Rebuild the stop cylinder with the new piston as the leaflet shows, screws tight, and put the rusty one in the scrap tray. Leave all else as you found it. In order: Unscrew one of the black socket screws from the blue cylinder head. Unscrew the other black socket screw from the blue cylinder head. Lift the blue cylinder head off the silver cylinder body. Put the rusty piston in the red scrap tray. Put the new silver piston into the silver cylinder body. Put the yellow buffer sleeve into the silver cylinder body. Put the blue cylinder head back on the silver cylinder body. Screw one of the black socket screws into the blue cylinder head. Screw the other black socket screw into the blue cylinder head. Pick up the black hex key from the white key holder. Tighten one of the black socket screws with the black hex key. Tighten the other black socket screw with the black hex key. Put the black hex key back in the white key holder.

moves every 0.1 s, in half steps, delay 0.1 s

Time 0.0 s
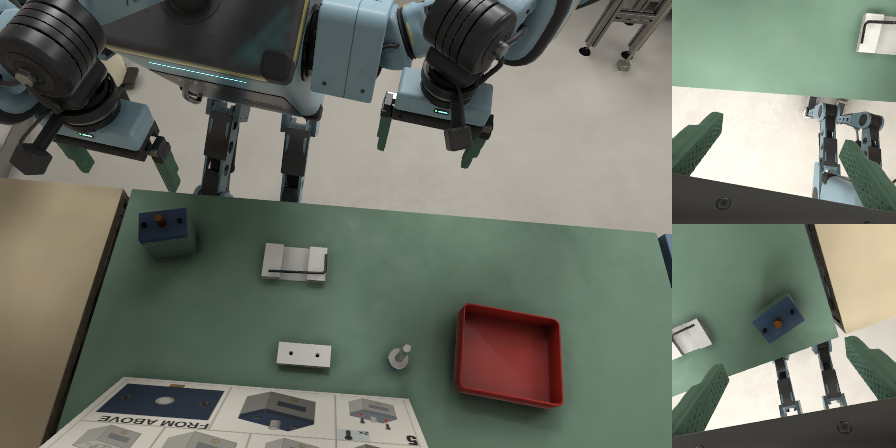C562 R440637336500600501402500522110e376616361 L538638352500600501402499522110e589604406

hold
R500496500 L500496500
R500482500e500482503 L500484500e502486501
R500466503e501466506 L500468503e502472501
R500456503e504458508 L500456503e500462503
R502452501499500502500e507456508 L500450500499500502500e498458503
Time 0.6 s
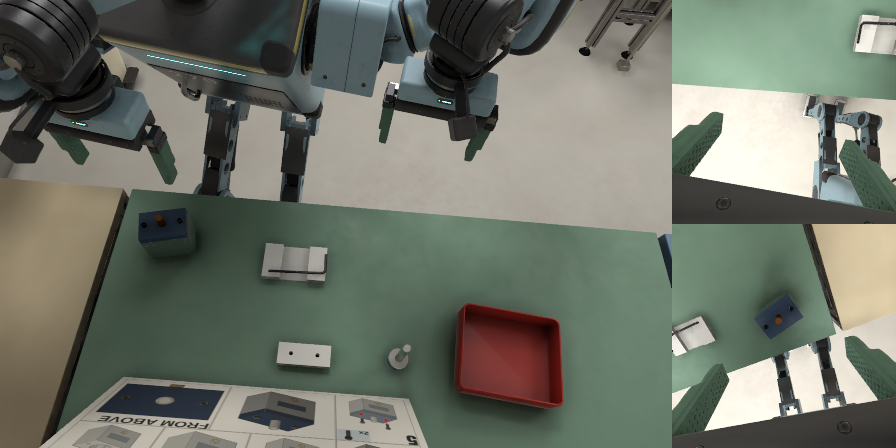C562 R440631336500600500402500522110e376611362 L538633352500600501402500522110e589601406

R500452500e507456508 L500452500e498456503
R500456500e502458507 L500458500498500499500e499456504
R500460500e500460507 L500462500e500458503
R500460500498500499500e501460508 L500460500e500456503
R500458500e502460507 L500458500e500456503
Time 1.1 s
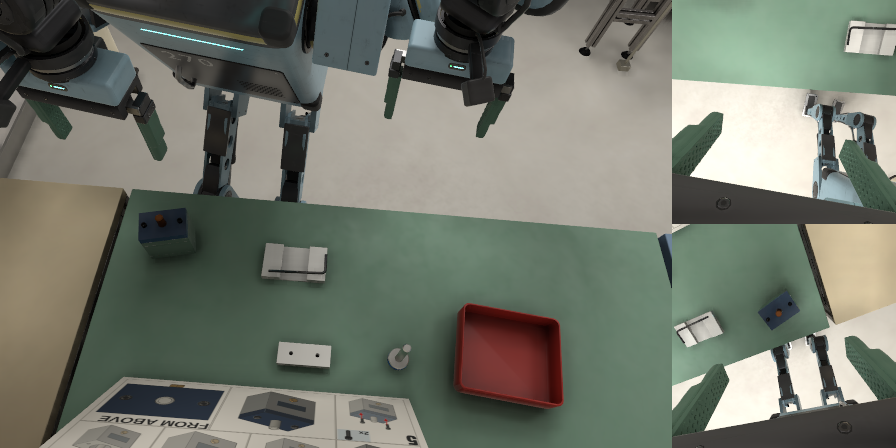C562 R440618336499600500402499522110e378599364 L538620352500600500402500522110e588588407

R500460500e502460507 L500460500e500456503
R500462500e504460508 L500462500e500454503
R501468498e502464507 L500468500e500454503
R500480497503500500500e500470507 L500478497e503458500
L501494496503500500500e502478494
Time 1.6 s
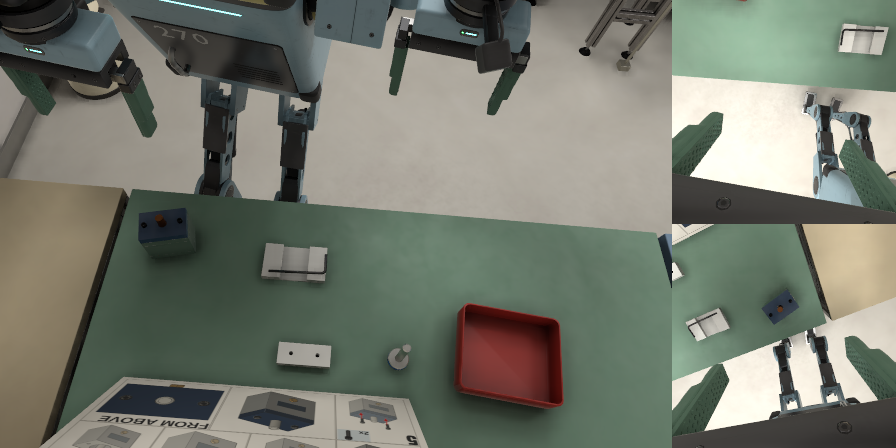C562 R440608336500600499402500522110e378588366 L538610352500600500402500522110e588576408

R498504496 L500502497
hold
hold
hold
B500500501
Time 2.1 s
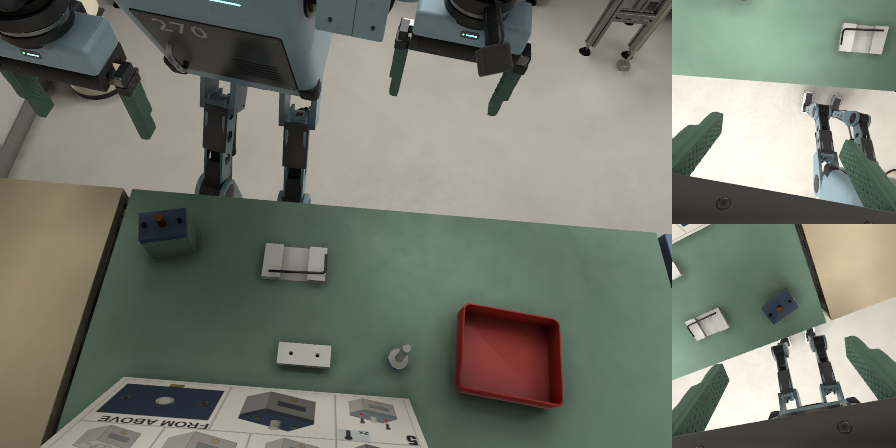C562 R440608335500600500402500522110e378587367 L538610352500600501402500522110e588573407

B498504510
B495512526
B492519541
B491522547
B492519541
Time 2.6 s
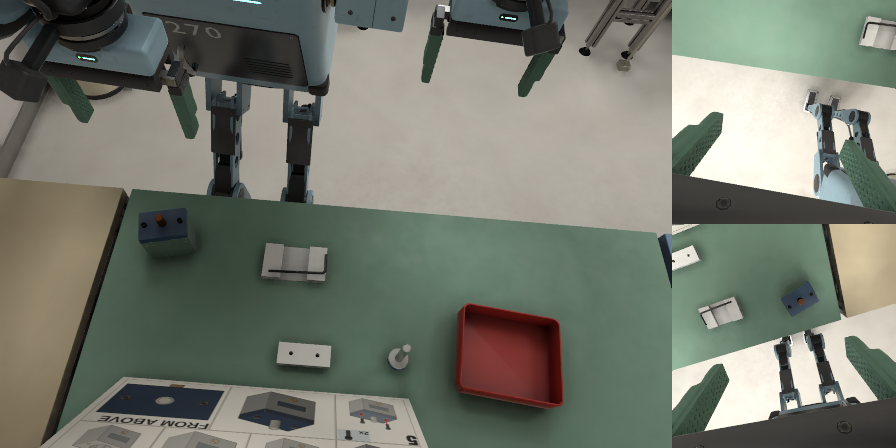C562 R456608335500600500401500513110e388587362 L552610360500600501401500513110e595573417

B496511524
hold
hold
hold
hold
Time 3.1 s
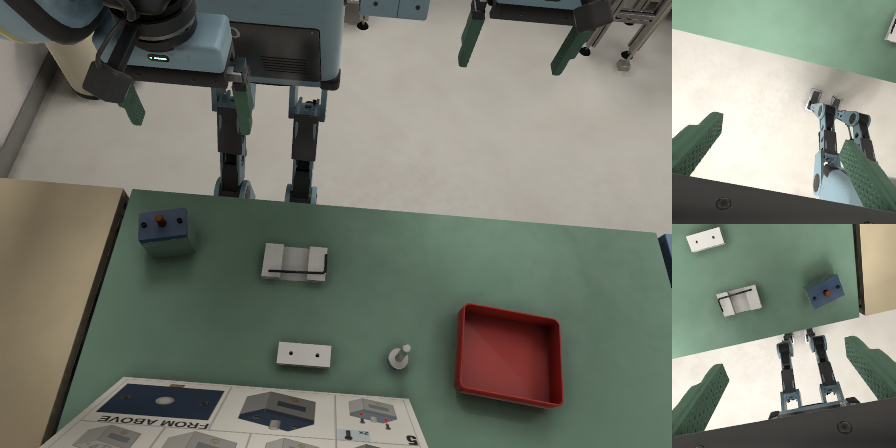C562 R466608336500600500400500507110e401587357 L561609366500600501400500507110e603573429

hold
hold
hold
hold
hold
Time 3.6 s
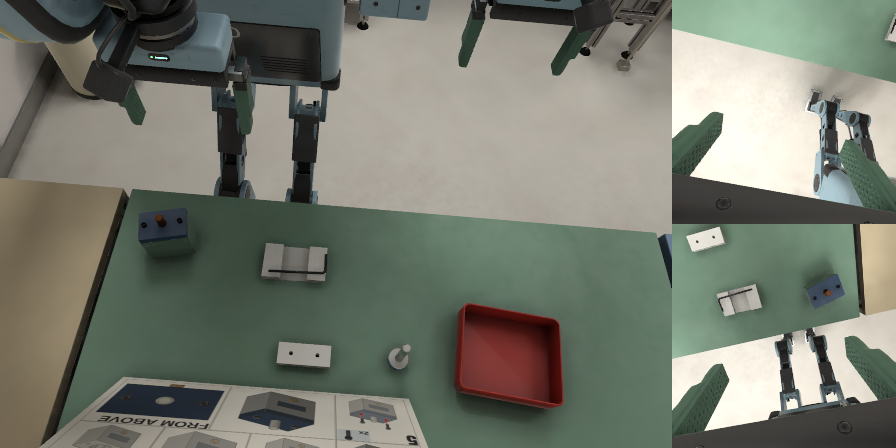C562 R467608336500600500400500507110e401587357 L561610367500600501400500507110e603573429

hold
E492503
E468510
E435521
E404531
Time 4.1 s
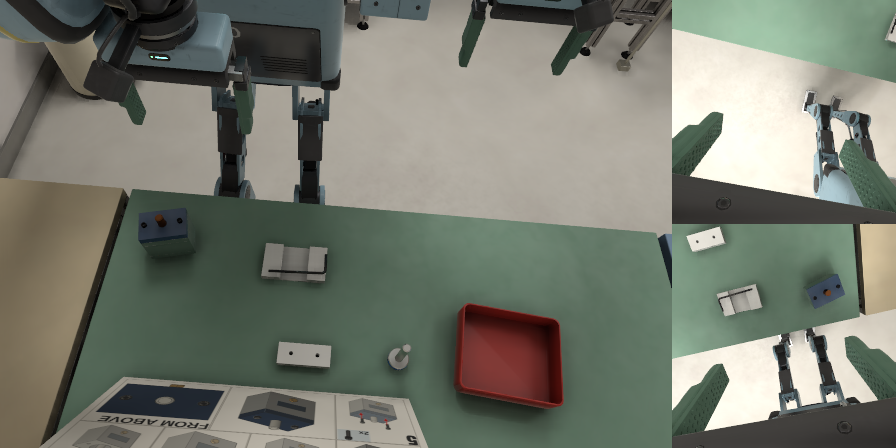C562 R467608336500600500400500507110e401587357 L561610367500600501400500507110e603573429

E383538
E379539
E393535
E423525
hold
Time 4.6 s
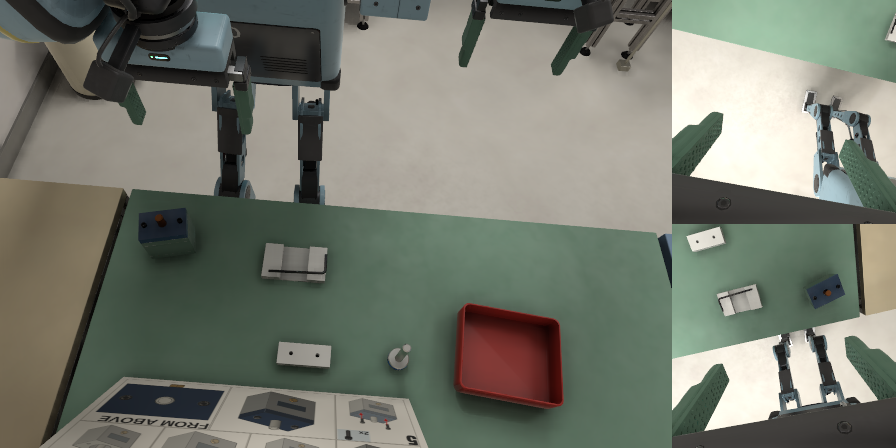C562 R467608336500600500400500507110e401587357 L561610367500600501400500507110e603573429

hold
hold
hold
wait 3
L500502500
L496508496500504506500
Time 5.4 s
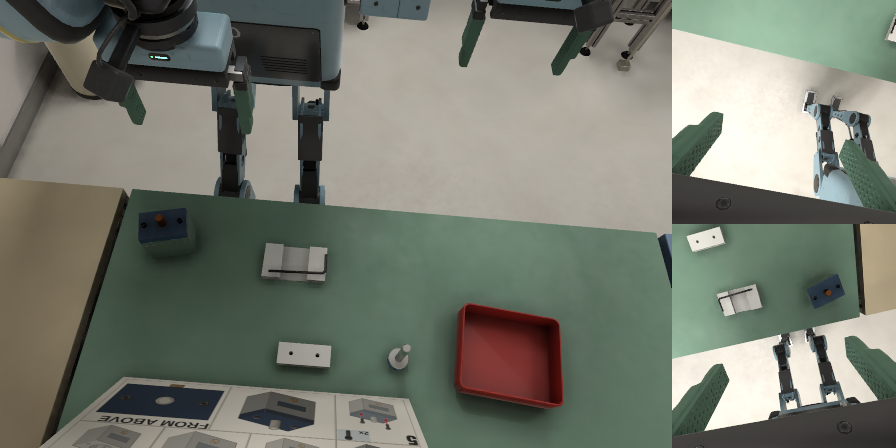C562 R467608336500600500400500507110e401587357 L561610367500600501400500507110e603573429

L492522488497508516500e512522494
L487538477497514526500e522538493
L475550469495518536500e529554487
L463558463490522544500e533570481
L454560458486524550500e533580477
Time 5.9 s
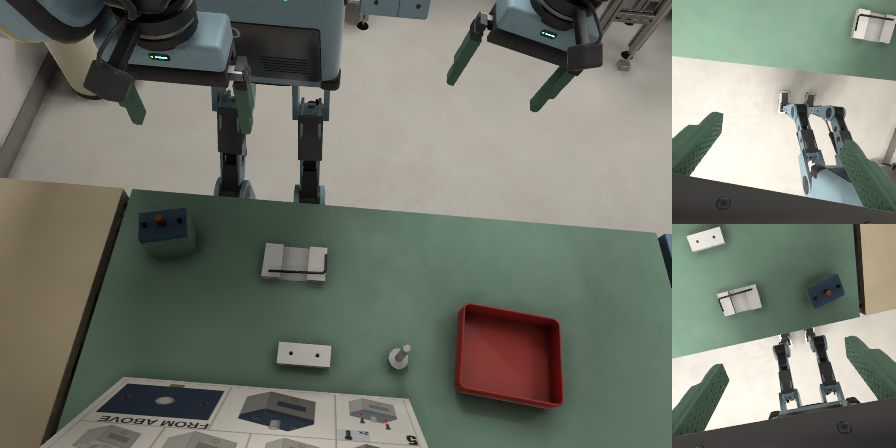C562 R467608336500600500400500507110e401587357 L557619361476597499405477519110e607581427

L444560458484524551500e529586473
L434558459484524551500e523590467
L429550461482522549500e515588465
L431540465482518543500
L437530472485514537500
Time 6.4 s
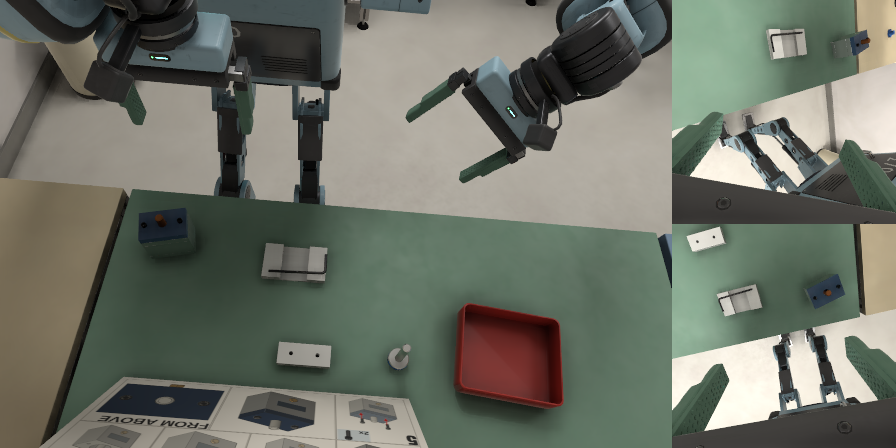C562 R467608336500600500400500507110e401587357 L540634350433574496432441544110e614605419

L447522478487510530500
L462514487491506520500
L478508493496502510500
hold
hold
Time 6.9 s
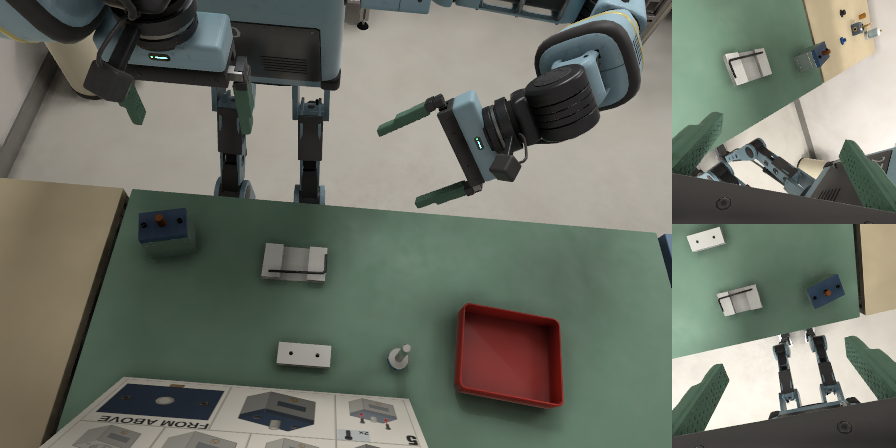C562 R467608336500600500400500507110e401587357 L529638346419559496448433554110e615618413

hold
R500502500500498500500
R496502502500494498500e488488506
R492504506502486496500e473476513
R486504511504478492500e461466521
R481508513506476488500e451462526
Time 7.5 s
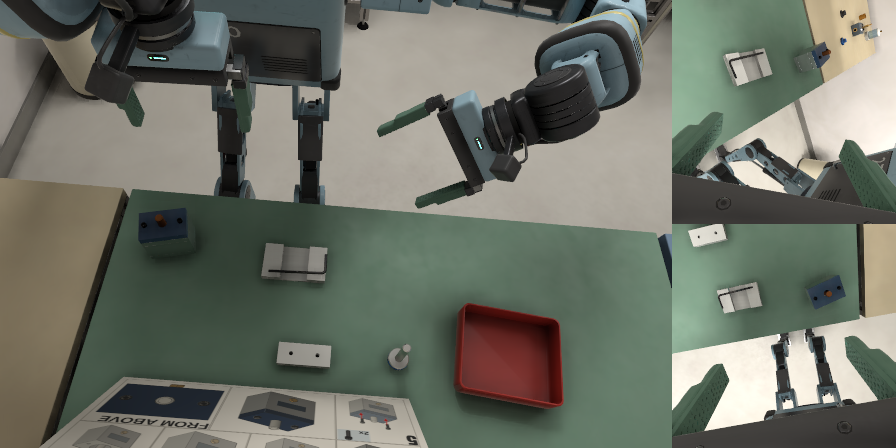C562 R466609336501600501400501501110e398584359 L529638346419559495448433553110e615618413

R477508513507478486500e447460532
R476506511507480484500e447460536
R478506509507484484500e455468532
R484500507505490486500e465478525
R492502504502494492500e479488515
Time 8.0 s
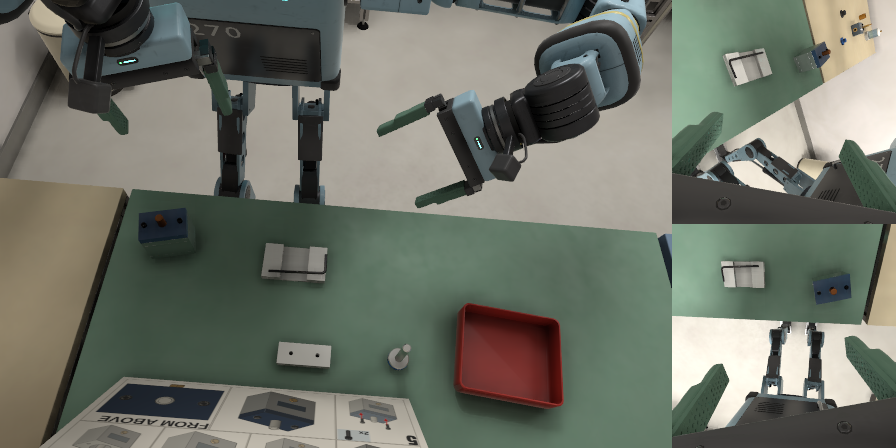C562 R460611340513599508403514482110e384574367 L529638346419559495448433554110e615618413

hold
hold
R488516496500490492460 L486502497486510495460e495530480
R472534491499476484500 L468504495470524491460e488564455
R454554486493462474500 L446506490455538484460e471588423
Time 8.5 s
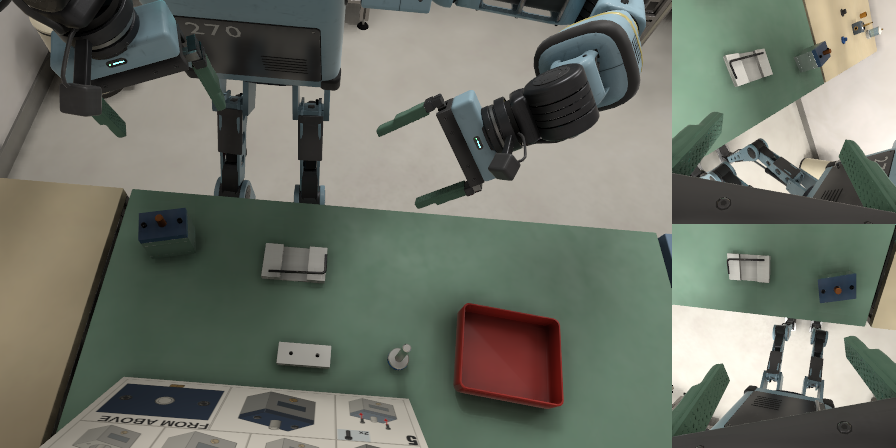C562 R458612340518598510405520476102e380574369 L529638346420560495449436558106e614621411

R445566484487450465500 L430508487443550478460e454588400
R435576481481442461500 L422508489437560474460e438570386
R433580479478440459500 L420508489435566471460e428548385
R433580479474442459500 L418508489437572474464e420530389
R433578479468444457500 L418508487439574474500
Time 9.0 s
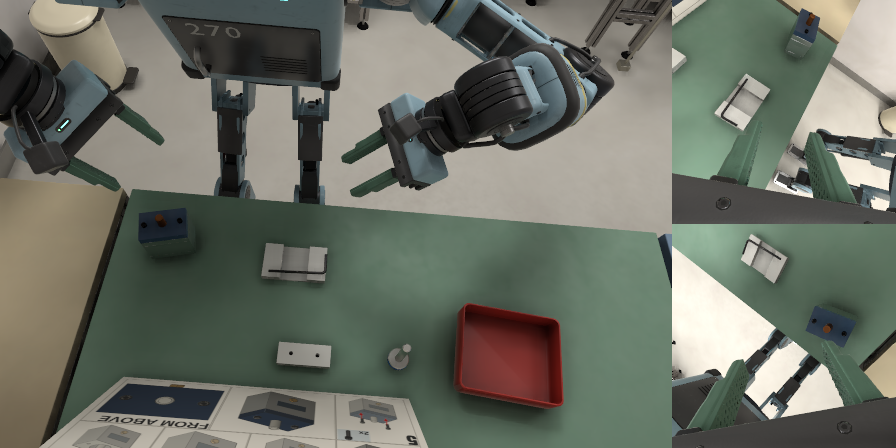C562 R443631335544589512437540433070e356598371 L510641343432573497482488598034e601641384

R433578481466448459500 L422510489445574474500
R435576481461450460500e450578552 L424508491449576474500
R445576482460454460500e464568545 L426508489453576474500
R455578484459458462500 L430508489457576476500
R480578491463468469500 L428510489461580476500e416470445
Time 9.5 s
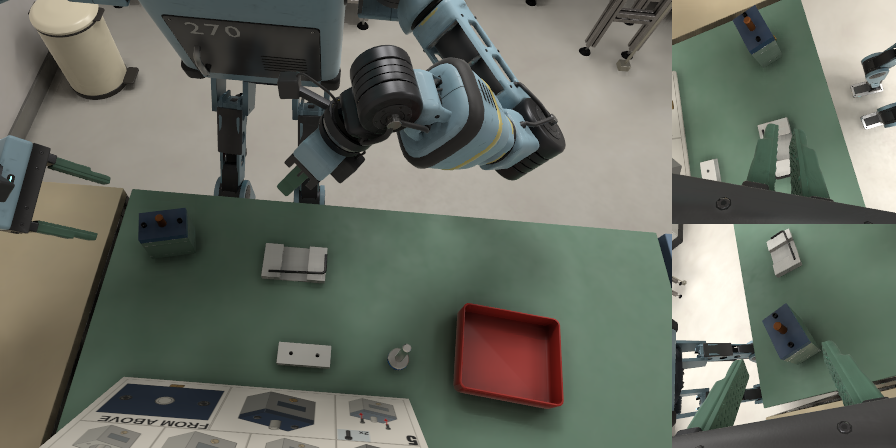C562 R425653330570570514493526404070e340622384 L489643340450586498554533577013e576641359

R514566499473478477500 L424508489463584475500e422448451
R528554503483486485500 L424508489465588475500e418440455
R526540505488492490500 L424508487467592475500e417436463
R516522503492496494500 L422508487473594475500e409444470
L422504489477592477500e409438480
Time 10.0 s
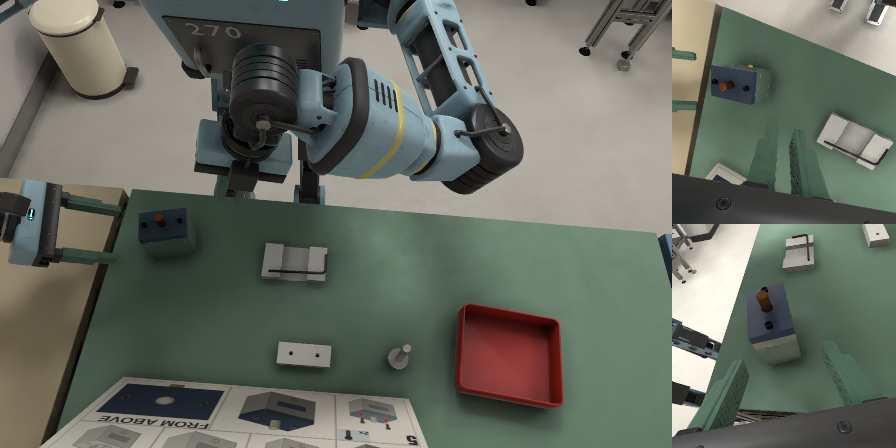C562 R427670330581558514516502401070e340635387 L468646337471596499596529498013e553627346

L426510489483594477500e406446488
L434514487487596475500e406464494
R500502502 L454530492491586478500e428472499
L478542497495574482500e462480503
L496538498496558488500
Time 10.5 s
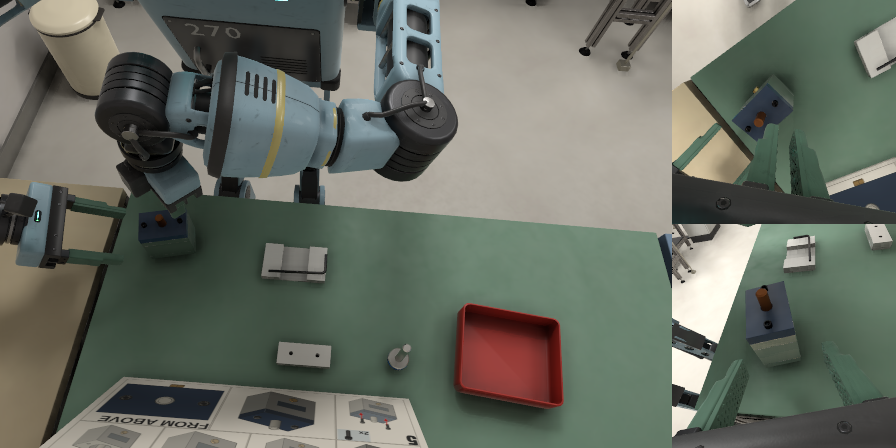C562 R427671330581557514517501401070e340636387 L450650334493600500561505421013e528615343

L502534500498540492500
L502522500500522496500
hold
R500500500
L500500500500500500500
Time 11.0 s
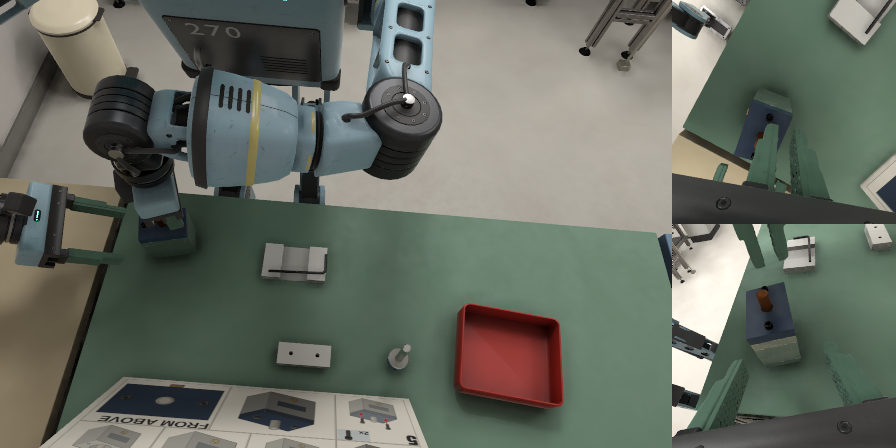C562 R427671330581557514517500401070e340635387 L449657334500600500531500405013e525615343

L500500500
hold
R508506504 L498504506
R518516509500498500500 L495510514
R528526513 L495512516
R535532515500500502500 L496512512
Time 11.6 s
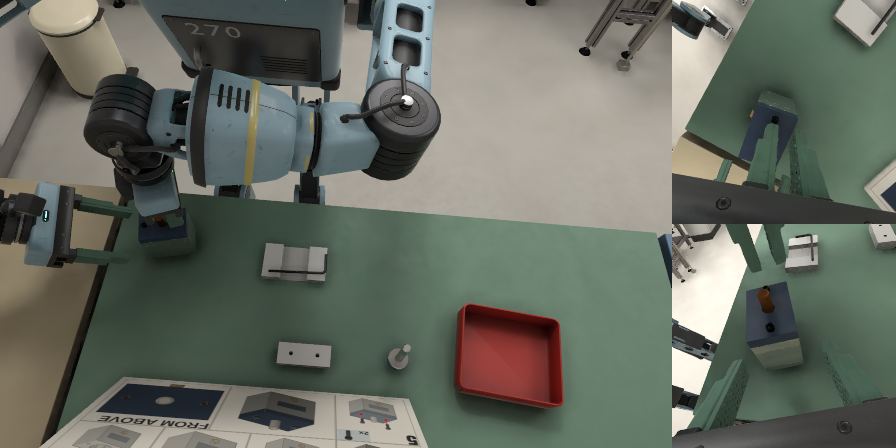C562 R430673331581557514517500402070e340636387 L448659336500600500531500405013e524616343

R536530513 L498512510
R528522507 L498512508
R522516505 L500512504
R516512503 L500512502
R510508502 L500508500
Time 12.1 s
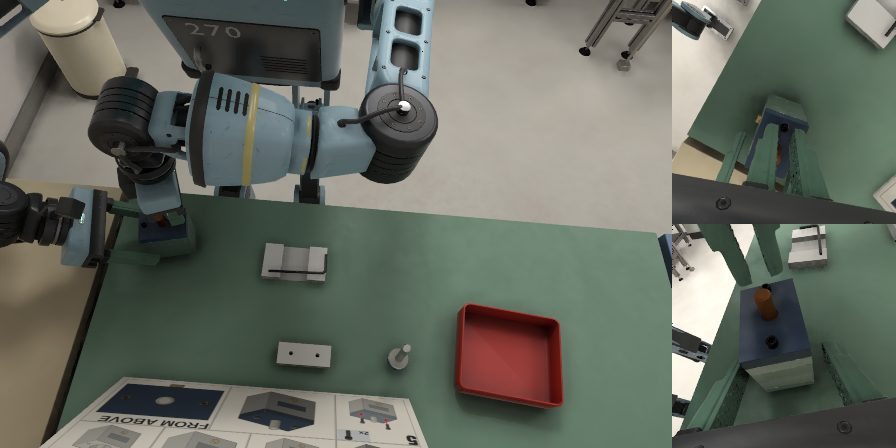C562 R438680334581558514517500401070e343640385 L448662338500600500531500405013e524618343

hold
hold
R500500500500500500460
R500500500500500500460
R500500500500500500460
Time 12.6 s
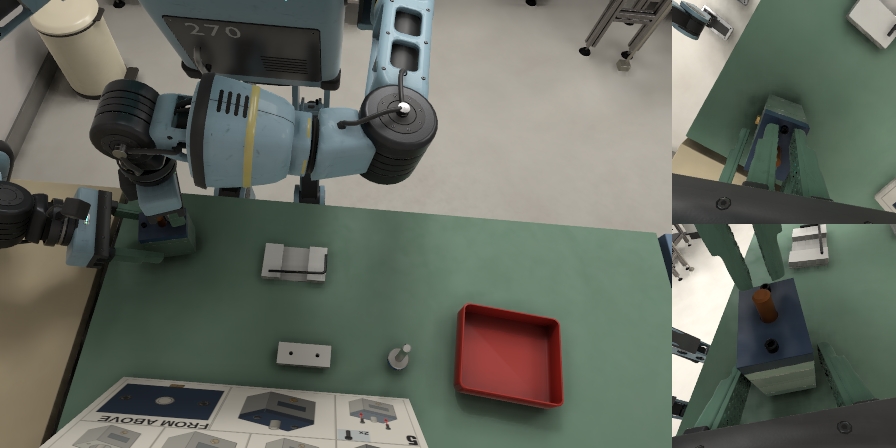C562 R439680334580558514517500401055e344641385 L448663338500600500531500405013e524619343

R500500500500500500490
R500500500500500500490
R500500500500500500490
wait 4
L500506500
L500512500
L500516500
L500514500
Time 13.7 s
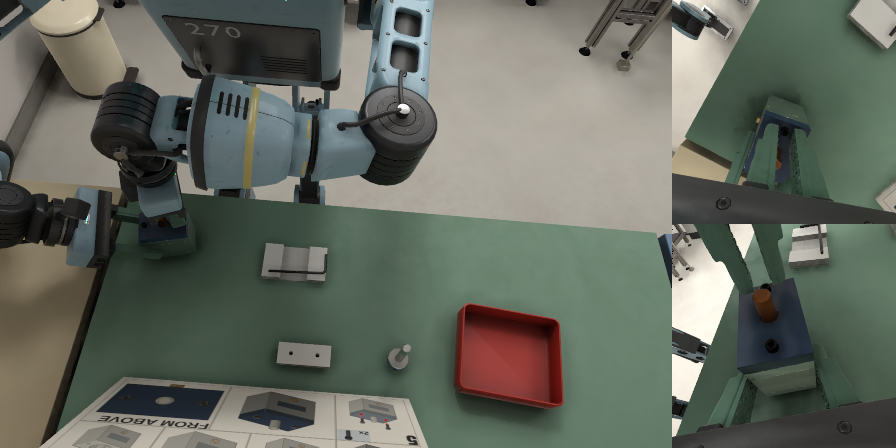C562 R439680334580558514517500401048e344641385 L448664338500600500531500405013e524620343

L502508500
L502502500500500498494
L500500500
L498500500500500500500
hold
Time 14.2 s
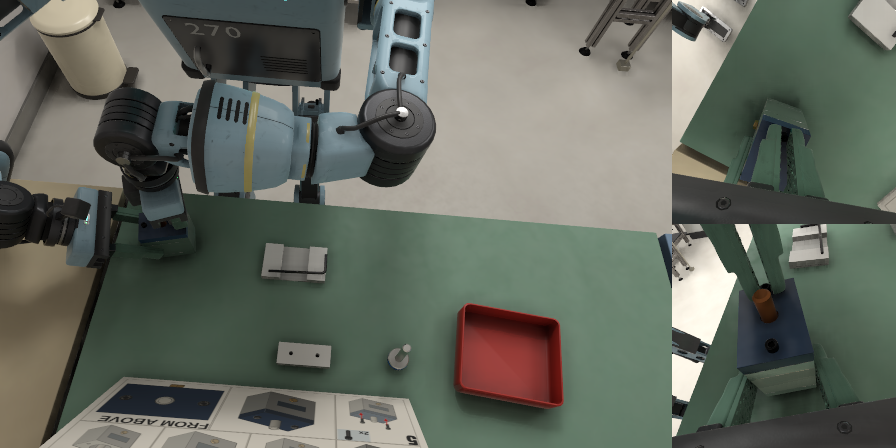C562 R439680335580558514517500401048e344641385 L448666338501600500531500405008e524620343

L498500500500492502500
L498500500500452502500
L498500500498408502500e500498500
L500500500498388502500
L500500502500384502500
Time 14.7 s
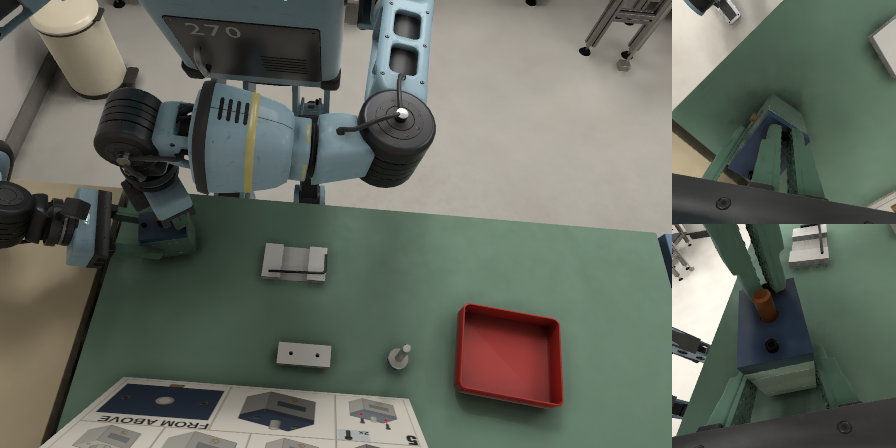C562 R439680335580558514517500401048e344641385 L448666337500600500563500422007e524621343

L500500502500386502500e500502500
L500500502498386502500
L500500502498384502500
L500500500500384502500e498502500
L500500500500384502500
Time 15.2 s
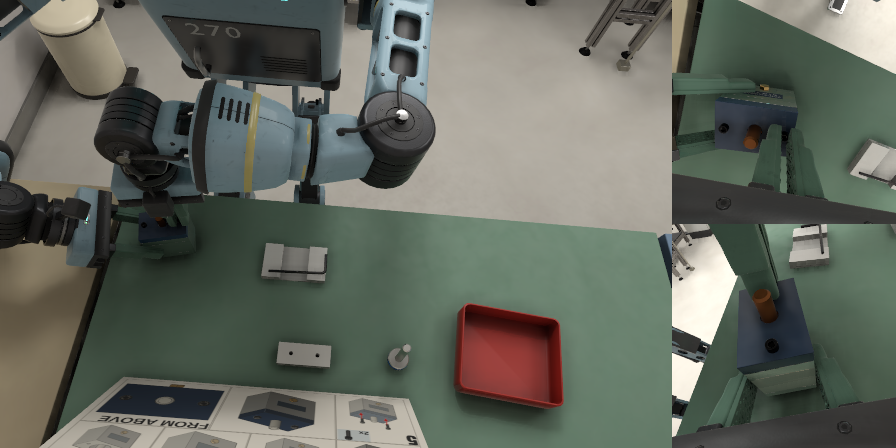C562 R439680335580558514518500402048e344641384 L448666337500600499598500521007e524622343

L500500500500384502500
L500500500500386502500e500504500
L500500502498386502500
L500500502498386502500
L500500502500386502500e498504502
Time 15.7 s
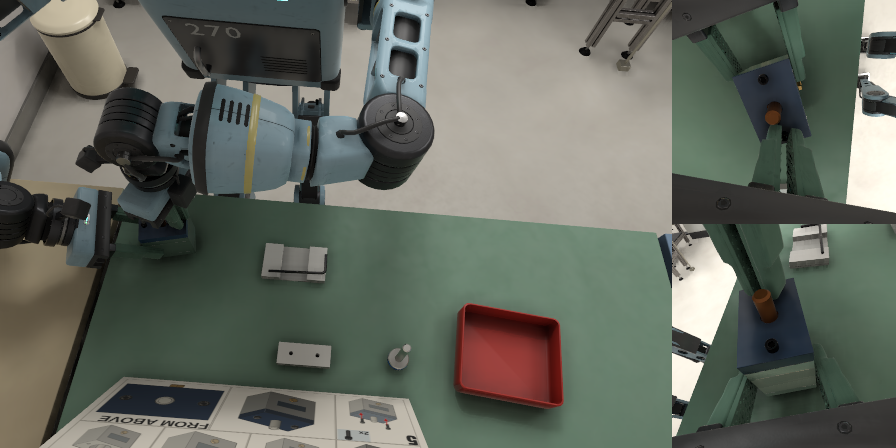C562 R439680335580558514517500402048e344641384 L448666337500600500525500597007e524623343

L500500500500384502500
R500500498 L500500500498386502500
L500500502498384502500e498506500
L500502502500384502500
L500502502500386502500
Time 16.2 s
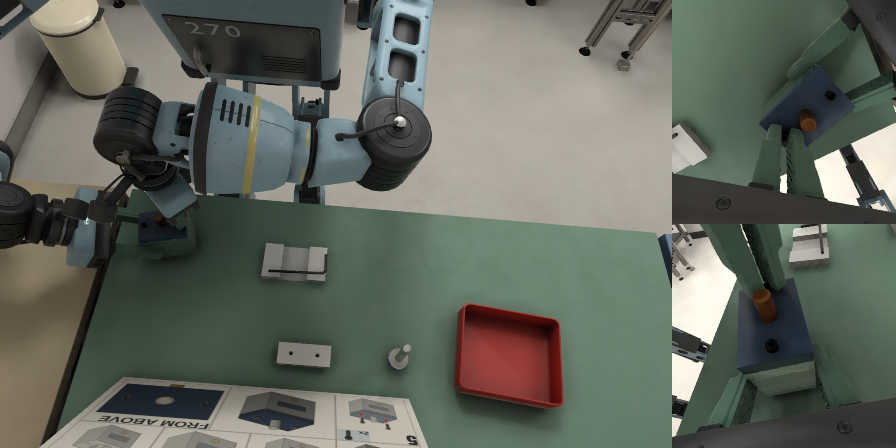C562 R439680334580558515518500402048e344640384 L448666337500600499425501566007e524624344

L500502502500386502500e500506500
L500502502500386502500
L500502502498386502500
L500502502498384502500e500508502
L500502502500386504500
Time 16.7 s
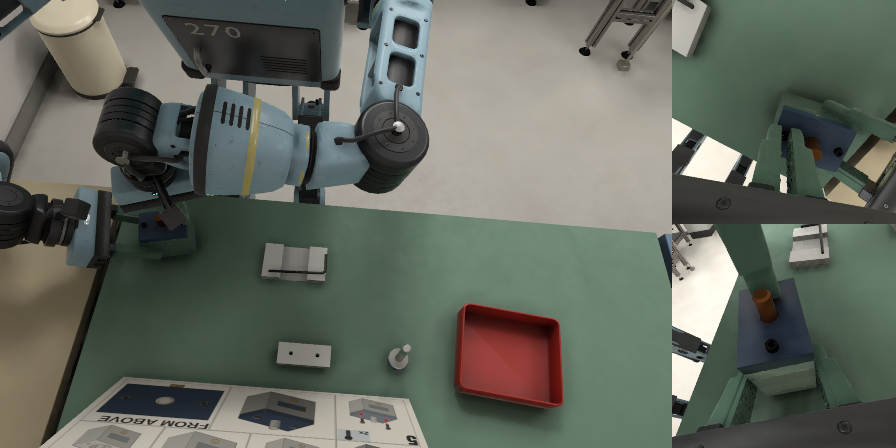C562 R439680334580558515518500402048e344641384 L448666337501600499407500463007e523627344

L500502502500386504500
L500502502500394502500e498510500
L500502502500434500500
hold
hold
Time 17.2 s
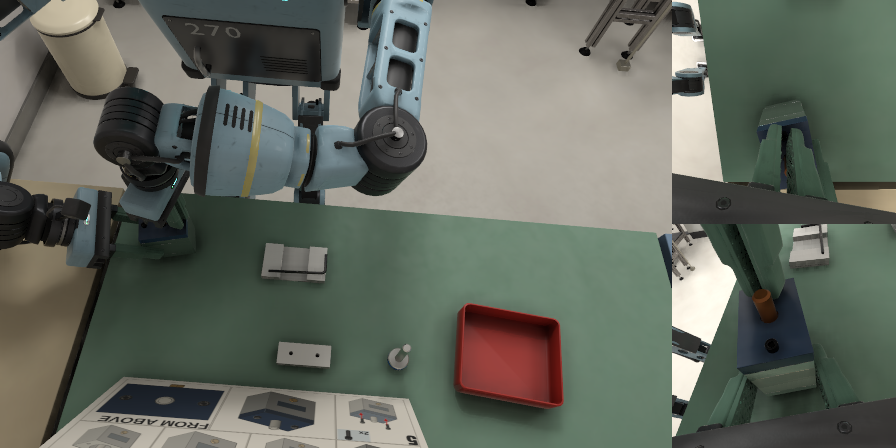C562 R439680334580558515518500402048e344641384 L448666337500600500475500403007e523629344

hold
L500502502500500500506
hold
hold
hold
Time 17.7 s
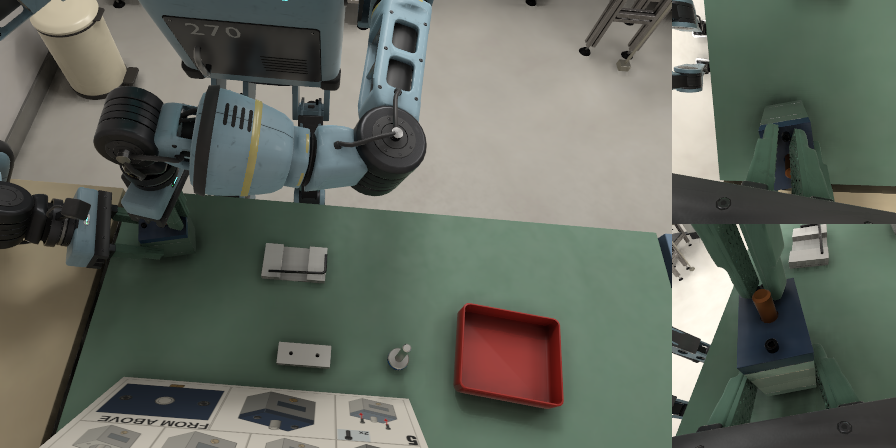C562 R439680334580558514517500402048e344641384 L448666338500600499477499403013e523629344

L500500498502528500500e506472496
L500500498502574500500e510444494
L502498498500606498500
L502498500502616498500
L500502500502614498500e500494500
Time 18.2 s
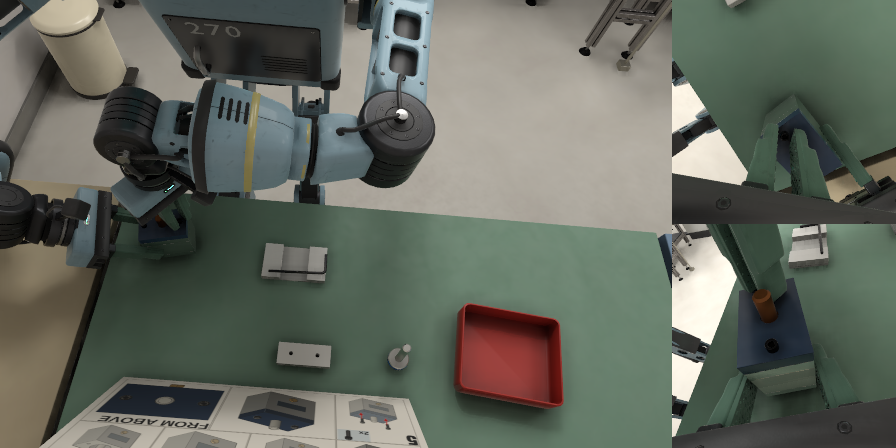C562 R439680334580558514517500402048e344641384 L448666338500600500426500433013e524621343

L500500498502614498500
L500500500502616498500
L500500502502616498500
L500500500500616498500e500494498
L500500500500618498500
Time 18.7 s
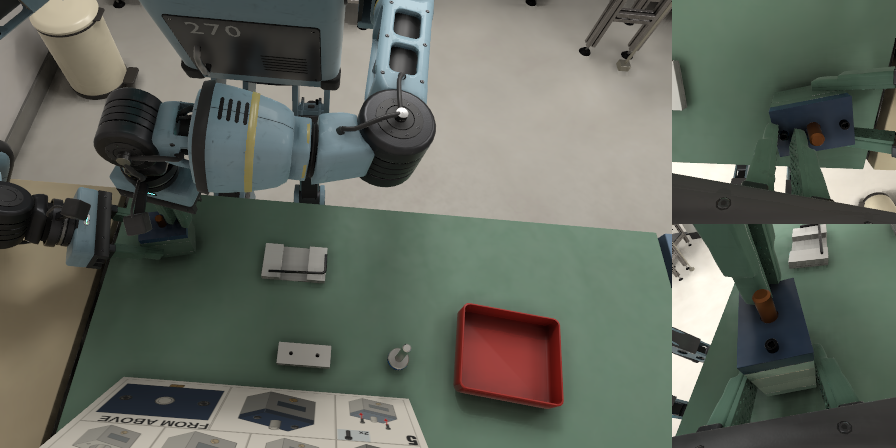C562 R439680334580558514517500402048e344640384 L448666338500600500407500536013e524621343

L500500500502616498500
L498498500502616498500
L500500500502616498500e500494500
L500500500502616498500
L500500498500616498500
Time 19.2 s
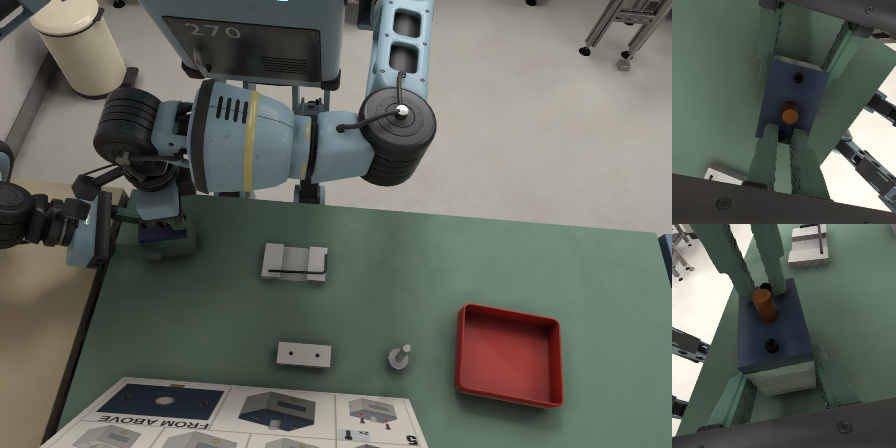C562 R439680334580558514517500401048e344641384 L448666338500600500492500600013e524620343

L500500500500616498500
L500500500502616498500e502494500
L500500500502616498500
L500500500502616500500
L500500500502616500500
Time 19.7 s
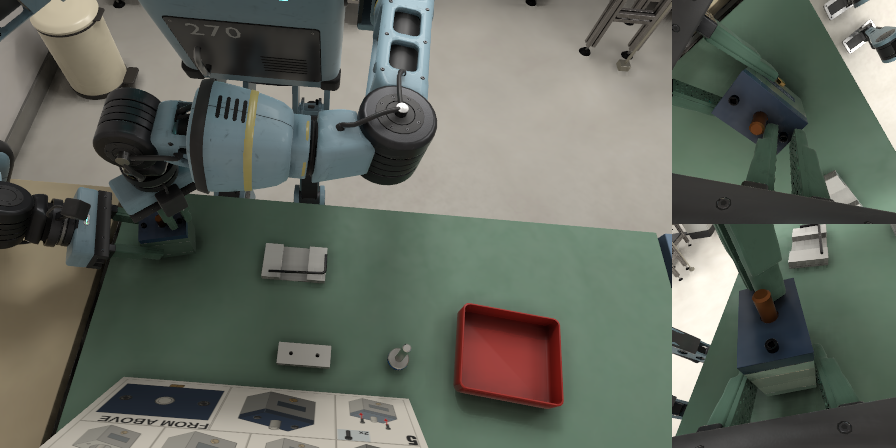C562 R439680334580558514517500401048e344641384 L448666338500600500586500551013e524619343

L500500500500616498500e500494500
L500500500500614498500
L500500500500616498500
L500500500502618498500
L500500500502616498500e500496500
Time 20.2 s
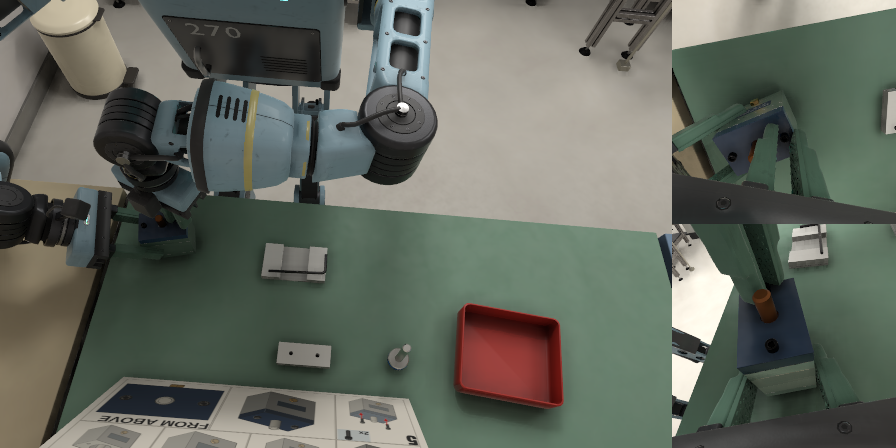C562 R439680334580558514517500401048e344641384 L448666338500600500584500446013e524619343

L500500500502614500500
L500500500500590500500
L500500500500544500500
L500500500500510500493
L500500500500500500500
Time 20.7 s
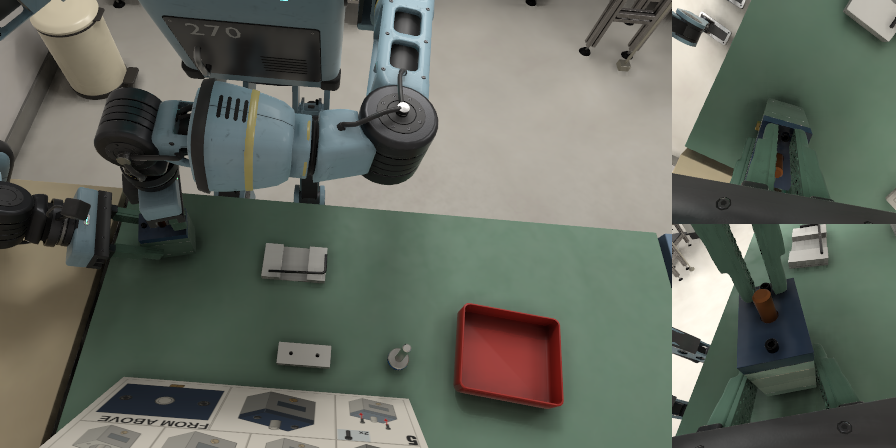C562 R439680334580558514517500401048e344641384 L448666338500600500525500403013e525619343

hold
hold
L500502502500474500500
L500502502500426500500e500498500
L500502502500394502500
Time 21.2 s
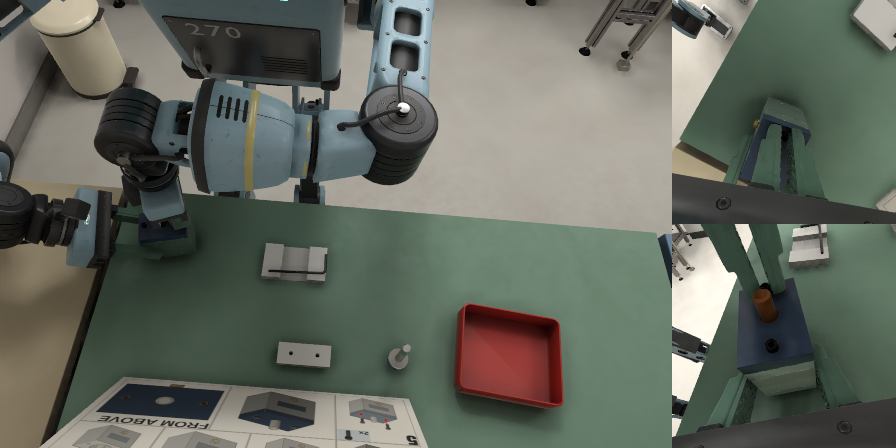C562 R439680334580558514517500402048e344641384 L448666337500600500540500408008e525619343

L500502502500384502500
L500502502500382502500e498500500
L500502502500384502500
L500502502500384502500
L500502502500382500500e498500500
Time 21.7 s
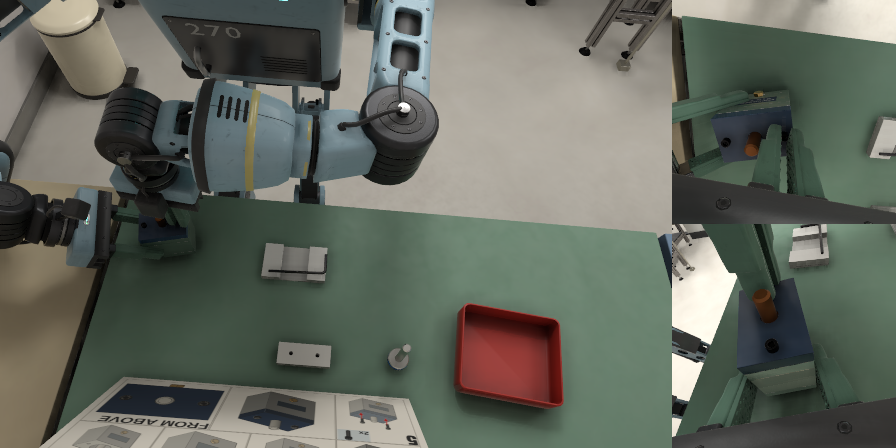C562 R439680334580558515518500402048e344641384 L448666337500600500600500494008e525619343

Re498492500 L500502502500382500500
L500502502500384502500
L500502502500384502500
L500502500500384502500e498502500
L500502502500382502500
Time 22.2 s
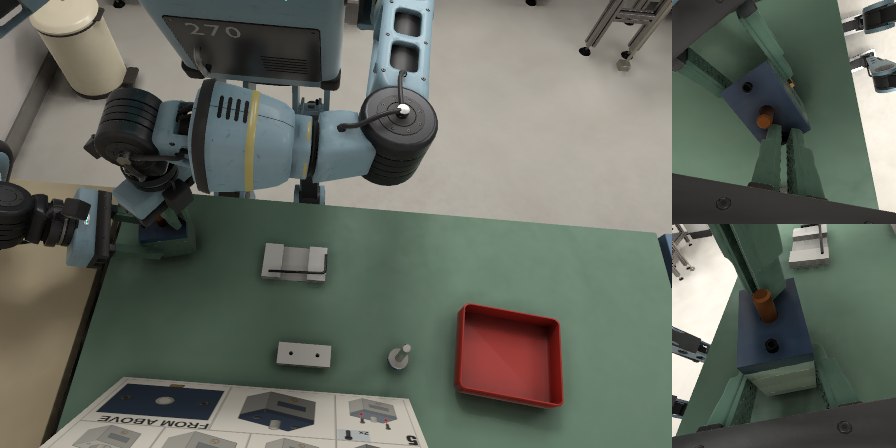C562 R439680334580558515518500402048e344640384 L448666337500600500549500587008e525619343

L500502502500386502500
L500502502500384500500e498502500
L500502502500384500500
L500502502500384502500
L500502502500384502500e502502500
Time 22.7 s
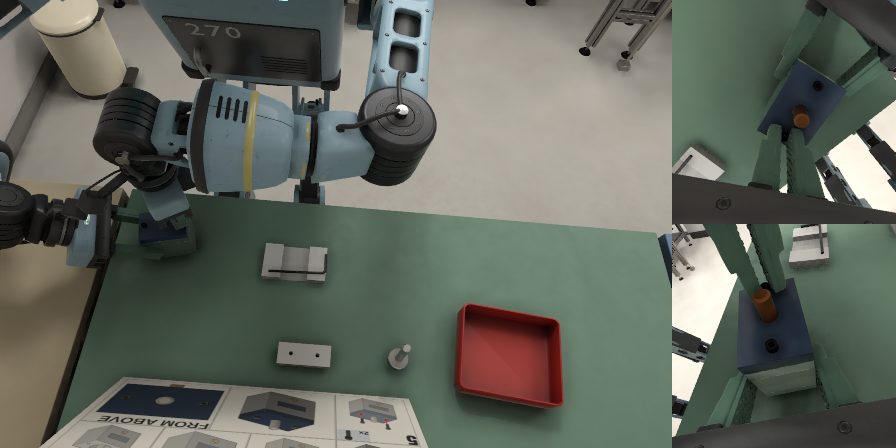C562 R439680334580558515518500402048e344640384 L448666337500600500443500583008e524620343

L500502502500384502500
L500502502500384502500
L500502502500384502500e500502500
L500502502500384502500
L500502502500384502500
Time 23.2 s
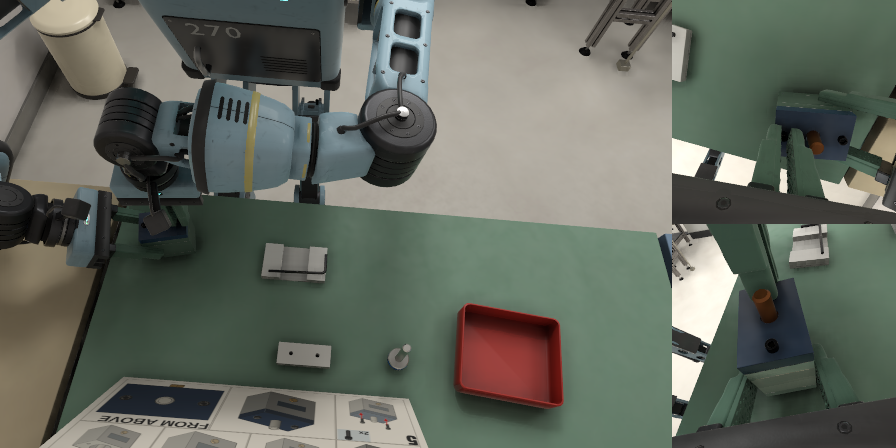C562 R439680334580558515518500402048e344640384 L448666337500600500401500486008e524620343

L500502502500384502500e500502500
L500502502500384502500
L500502502500382502500
L500502502500410500500
L500502502500458500500
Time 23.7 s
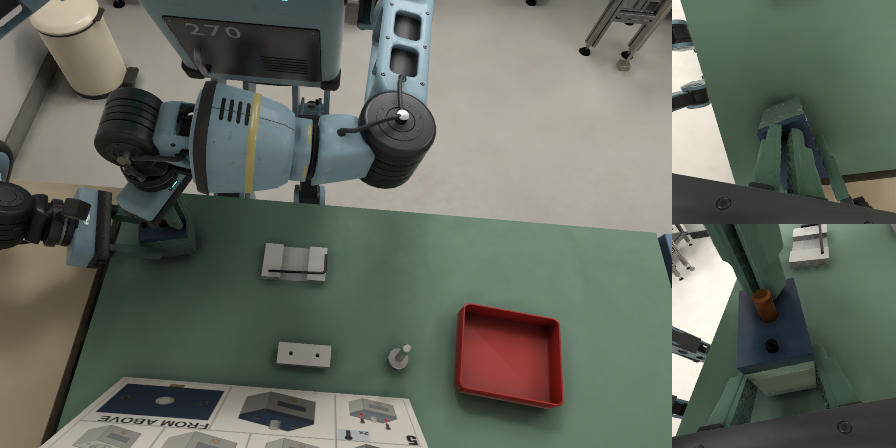C562 R439680334580558515518500402048e344640384 L448666337500600500467500406007e524621343

hold
hold
L500500500500500500500
hold
hold
